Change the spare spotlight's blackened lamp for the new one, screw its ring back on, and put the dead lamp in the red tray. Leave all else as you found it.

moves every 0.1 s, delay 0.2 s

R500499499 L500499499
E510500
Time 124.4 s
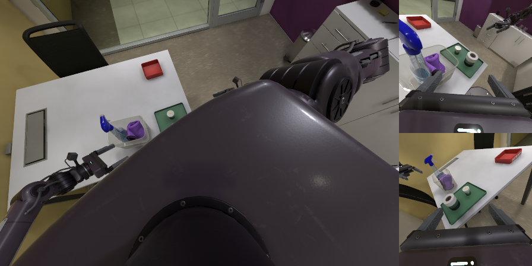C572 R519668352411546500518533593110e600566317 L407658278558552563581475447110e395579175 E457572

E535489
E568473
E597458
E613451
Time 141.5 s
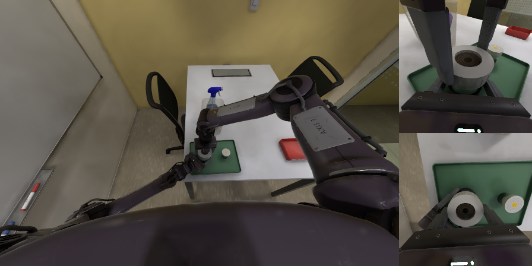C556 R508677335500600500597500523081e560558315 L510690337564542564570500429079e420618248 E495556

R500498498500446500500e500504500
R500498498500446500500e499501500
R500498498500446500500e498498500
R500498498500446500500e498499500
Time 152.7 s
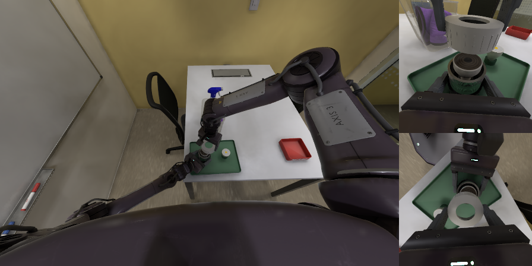C556 R514665340500600500418500557080e563544315 L510690337564542564571500429079e420618248 E495556

R511499507500517500500
R510498507500518500500
R510499507500518500500e510510499
R510501507500518500500e511514499
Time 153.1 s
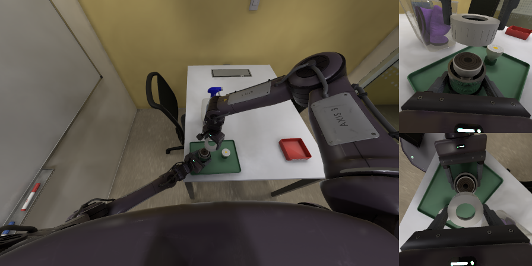C556 R519665344500600500436500577080e567546314 L510690337564542564571500429079e420618248 E495556

R511503507500518500500e509514500
R510505507500517500500
R509512507501515500500
R508520505501513500500
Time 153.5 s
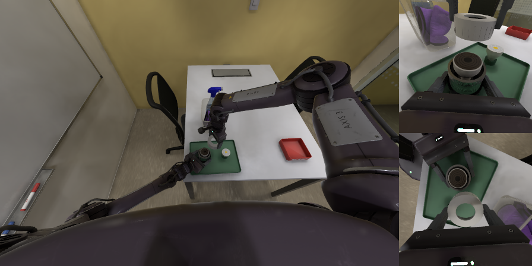C556 R523666348500600500460500592080e572551314 L510690337564542564571500429079e419618248 E495556

R504532502500508500500
R500540500
R499537499
R500528499e491528496
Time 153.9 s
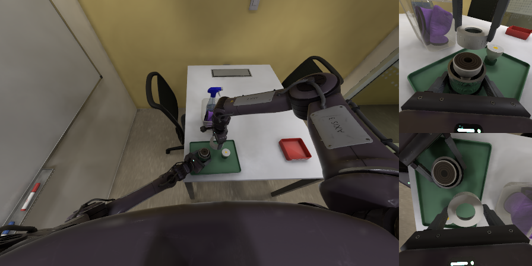C556 R526675350500600500475500597080e570557313 L510690337564542564571500429079e419618248 E495556

R500519499
R501512498501500500513
R500505499
hold
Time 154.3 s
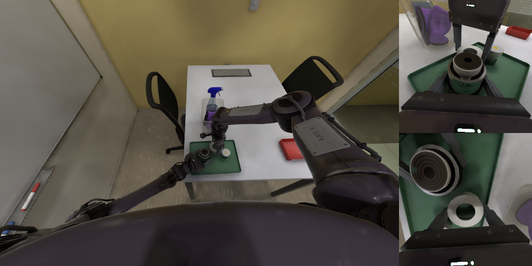C556 R526690350500600500475500597080e566569312 L510690337564542564571500429079e420618248 E495556

hold
hold
hold
hold
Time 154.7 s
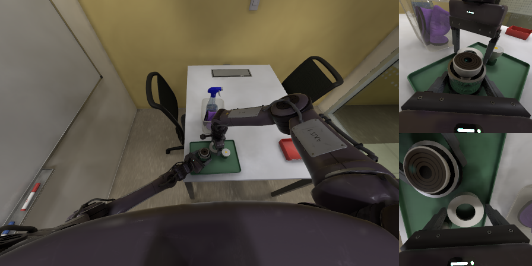C556 R526691350500600500475500597093e566570312 L510690337564542564571500429079e420618248 E495556

hold
R500484499
R500469499
R499461498
R497460495499500500494
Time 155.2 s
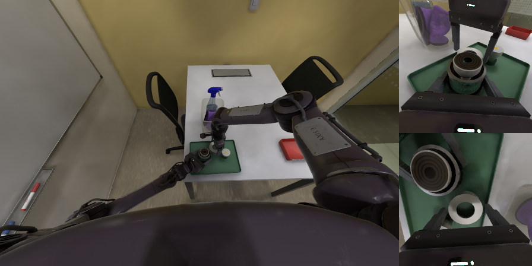C556 R526684350500600501475499597093e569565313 L510690337564542564571500429079e420618248 E495556

R491465492
R485475487500500500483
R476486479
R470495474500500499477
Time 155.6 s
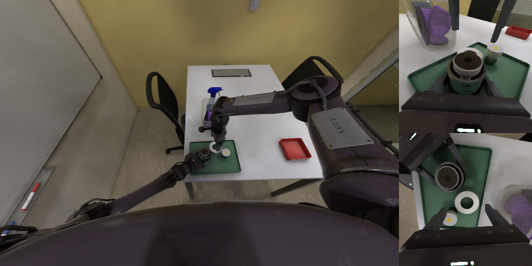C556 R522670347499600500475500597092e572556313 L510690338564542564571500429079e420618249 E495556

R471501475
R475505479
R484513486
R492519492
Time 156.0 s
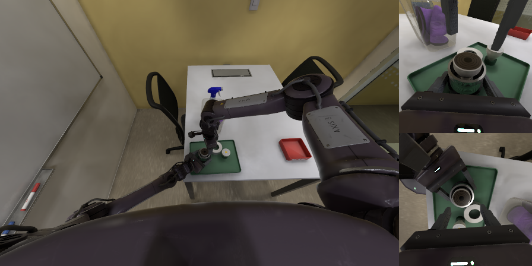C556 R510669337500600500475500597069e566557314 L510690337564542564571500429079e420618249 E495556

R498518496
R500513499500500501500
hold
R500501499
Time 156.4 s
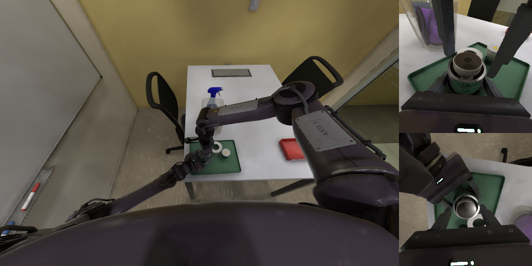C556 R507676335500600500475500597069e563562314 L510690337564542564571500429079e420618248 E495556

hold
R501499499500500500461
hold
R500499499
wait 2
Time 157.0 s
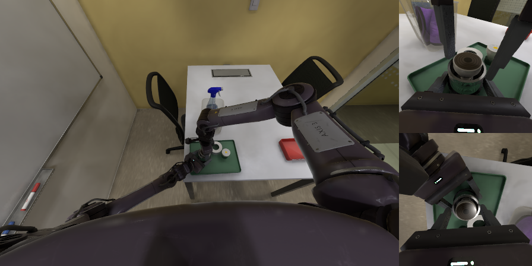C556 R507677335500600500475500597069e563563314 L510690337564542564571500429079e420618248 E495556

hold
hold
hold
hold
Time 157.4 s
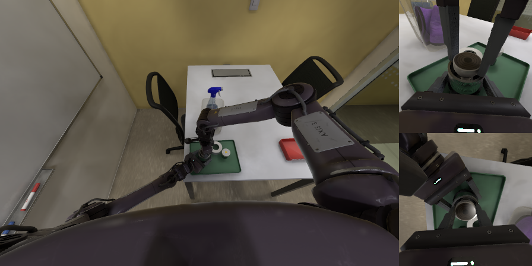C556 R507677335500600500475500597048e563563314 L510690337564542564570500429079e420618248 E495556

hold
R501495498
R501491498
R500488498
R499484498
R500478499
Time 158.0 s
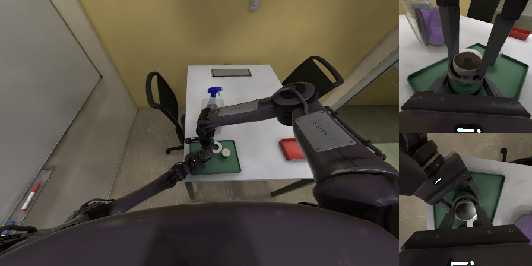C556 R507676335500600501475499597048e564562314 L510690337564542564571500429079e419618248 E495556

R500477499
R500479500
R501483500
R501490499
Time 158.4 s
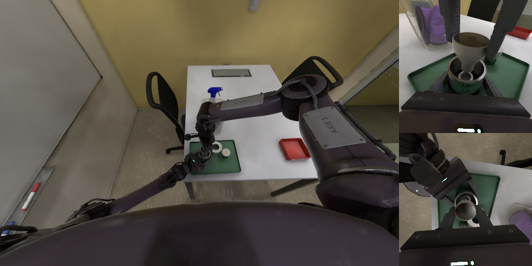C556 R507666335500600500475500597048e566556315 L510690337564542564571500429079e420618249 E495556

hold
hold
hold
R510499490
R521499481
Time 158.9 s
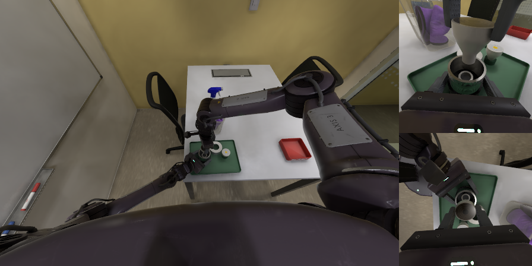C556 R508664335500600500475500597048e567555314 L510690337564542564571500429079e420618249 E495556

R531499474
R535499470
R532500472
R527503476
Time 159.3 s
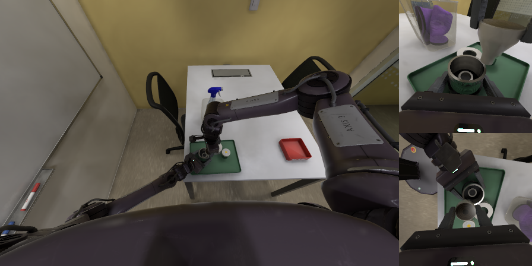C556 R518664326500600500475500597048e580553311 L510690337564542564571500429079e420618249 E495556

R520511482
R513519489
R506528494
R502533497
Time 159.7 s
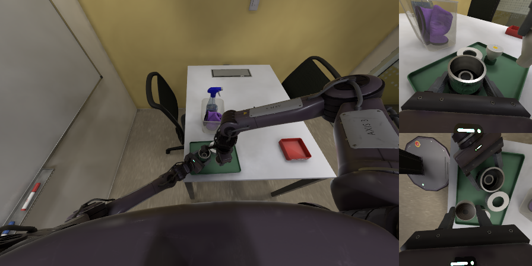C556 R528667318500600500475500597048e588555308 L509690338564542564571500429079e419618249 E495556

R500529499
R500521500
R500514499
R500509499500500500518
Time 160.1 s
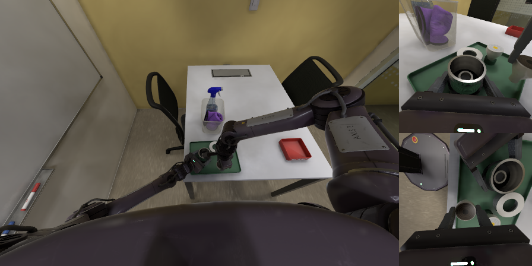C556 R529680317500600500475500597048e585563308 L510690337564542564571500429079e420618249 E495556

R500504499
hold
hold
hold
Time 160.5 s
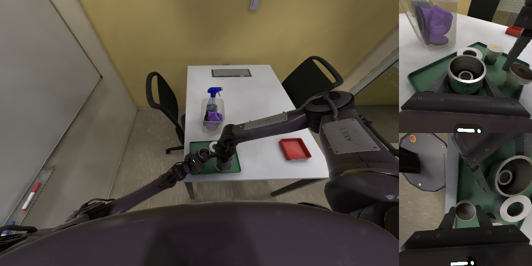C556 R529684317500600500475500597054e584564309 L510690338564542564571500429079e420618249 E495556

hold
hold
hold
R500485500
R500473501
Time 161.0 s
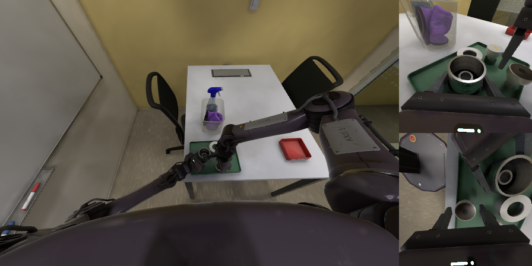C556 R529684317500600500475500597066e584564309 L510690338564542564571500429079e420618249 E495556

R503473507
R508479514500500500503e505482500
R514488525e505488499
R517496534500500500504e508502496
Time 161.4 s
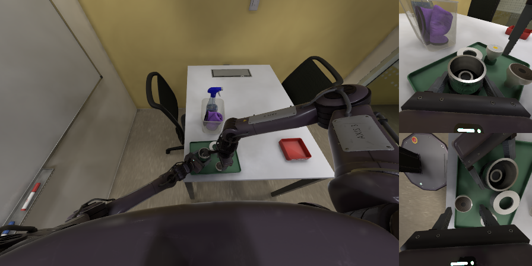C556 R531673320500600500475500597066e588557308 L510690338564542564571500429079e420618249 E495556

R518499533e505506497
R516499527e500502500
R510499518e498501501
R506499510
